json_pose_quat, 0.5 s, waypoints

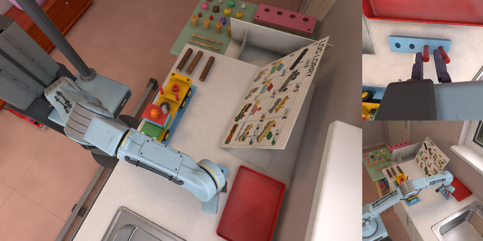R 757 -82 71, 23 7 -97, 27 -96 -1, 21. Base. Camera 709 -151 769, -21 32 -92, 90 42 -6
{"arm": {"position": [0.757, -0.082, 0.071], "rotation": [0.020, -0.984, -0.132, -0.121], "gripper": 0.021}, "base": [0.000, 0.000, 0.000]}

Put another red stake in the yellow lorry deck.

{"arm": {"position": [0.757, -0.081, 0.071], "rotation": [0.020, -0.984, -0.135, -0.119], "gripper": 0.000}}
